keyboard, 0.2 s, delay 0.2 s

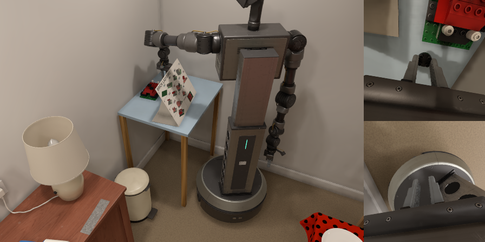R 629 1591 1443, 1 99 -16, -38 -15 -91, 20. L -131 1170 1955, 0 100 0, -92 0 38, 24. Base. Camera 2042, 0 63 77, 100 0 0

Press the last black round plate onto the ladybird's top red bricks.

L> a27 r1 s34 q1 x11
